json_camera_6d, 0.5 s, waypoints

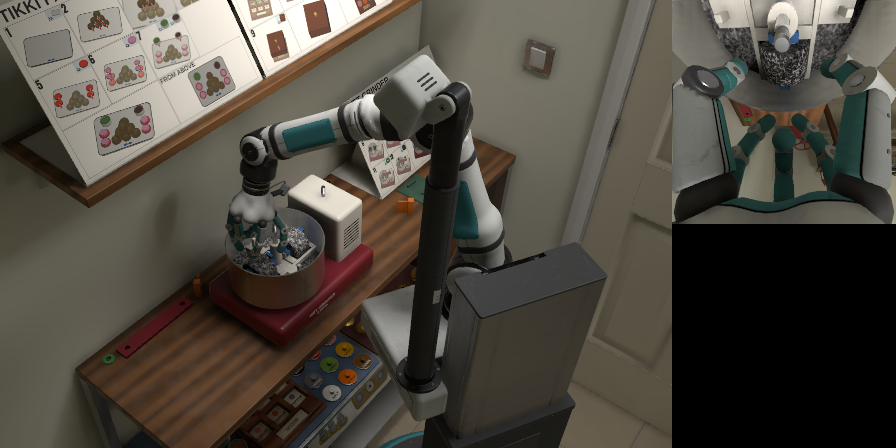R -197 52 1706, -17 85 51, -5 51 -86, 59, tips 0 -73 147, 70 -23 147, 12 13 149, 12 -17 93, -17 -7 148. Base. Camera 2286, 0 -74 -68
{"arm": {"position": [-0.197, 0.052, 1.706], "rotation": [0.984, 0.171, 0.041, -0.052, 0.507, -0.861], "gripper": 0.059, "thumb": [0.000, -0.073, 0.147], "index": [0.070, -0.023, 0.147], "middle": [0.012, 0.013, 0.149], "ring": [0.012, -0.017, 0.093], "little": [-0.017, -0.007, 0.148]}, "base": [0.000, 0.000, 0.000]}

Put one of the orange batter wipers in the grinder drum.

{"arm": {"position": [-0.197, 0.046, 1.700], "rotation": [0.985, 0.169, 0.041, -0.051, 0.506, -0.861], "gripper": 0.057, "thumb": [0.000, -0.066, 0.147], "index": [0.065, -0.022, 0.147], "middle": [0.011, 0.015, 0.147], "ring": [0.012, -0.016, 0.097], "little": [-0.017, -0.006, 0.147]}, "base": [0.000, 0.000, 0.000]}
